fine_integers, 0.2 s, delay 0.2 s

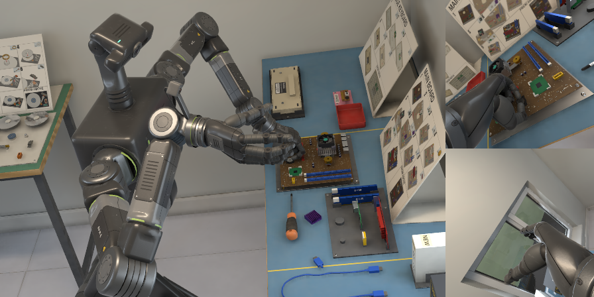R 455 -266 652, 87 49 1, 49 -87 -5, 96, tips 15 -12 123, 21 106 124, 4 106 125, -13 107 122, -28 104 102. L 300 410 21, 0 -1 -100, -98 -22 1, 3, tips 17 -33 107, 18 -58 108, 6 -43 74, -10 -40 66, -21 -39 60. Base. Camera 751 -1354 1435, -29 76 -59, 96 24 -16
45497,-26643,65168,-19240,-4493,-19109,9600,1494,-1204,12306,2111,10565,12424,395,10633,12532,-1255,10669,12162,-2816,10436,10223,29950,40984,2074,24443,-19577,33,313,1743,-3255,10690,1849,-5809,10808,637,-4326,7406,-969,-4043,6570,-2125,-3879,5995,0,0,0

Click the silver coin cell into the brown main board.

45479,-26648,65172,-19238,-4485,-19107,9600,1492,-1200,12307,2112,10562,12425,393,10631,12533,-1256,10666,12164,-2816,10434,10224,29921,41020,1906,24442,-19578,35,0,1748,-3779,10598,1884,-5147,10765,631,-4328,7374,-970,-4043,6573,-2102,-3879,5936,-8,20,1
